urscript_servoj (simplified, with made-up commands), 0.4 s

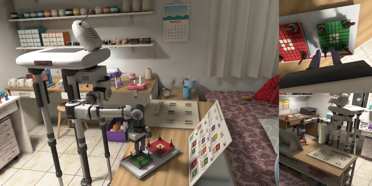R joints 93 95 -87 102 95 -92 34, 614 -344 58, 0 -1 -100, -43 -90 1, 33. Torso joints 556. Base. Camera 923 -1232 723, -30 89 -34, 95 30 -5
servoj([1.6300, 1.6544, -1.5244, 1.7721, 1.6558, -1.6049, 0.5903])
rq_move(179)
set_torso([0.556])
set_base([0.000, 0.000, 0.0000])

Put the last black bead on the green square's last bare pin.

servoj([1.6282, 1.6783, -1.4860, 1.7624, 1.6863, -1.6384, 0.5874])
set_base([0.000, 0.000, -0.0002])
